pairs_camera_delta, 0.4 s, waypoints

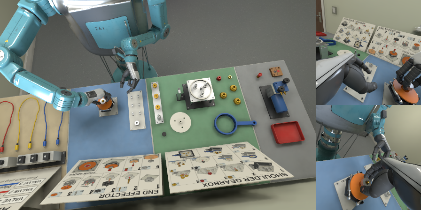R -284 -21 886, 4 33 94, 83 -53 16, 23, tips 15 28 124, 24 66 125, 6 67 125. L -169 -87 900, -51 78 36, -75 -61 25, 18, tips 15 -24 124, 15 -71 126, 6 -44 74. Base. Camera 1734, -5 -33 -94

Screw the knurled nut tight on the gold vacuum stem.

R: position x=+0 y=+0 z=+0 rotation rx=+1.5 ry=+13.2 rz=+36.0 grip=-15 thumb thumb_x=+1 thumb_y=+13 thumb_z=-3 index index_x=-1 index_y=-7 index_z=-1 middle middle_x=+0 middle_y=-7 middle_z=-2 | L: position x=+0 y=+0 z=+1 rotation rx=+0.0 ry=+0.1 rz=+0.1 grip=+1 thumb thumb_x=+0 thumb_y=+0 thumb_z=+0 index index_x=+0 index_y=+0 index_z=+0 middle middle_x=+0 middle_y=+0 middle_z=+0 | base forward=+0 left=+0 turn_left=+0.0
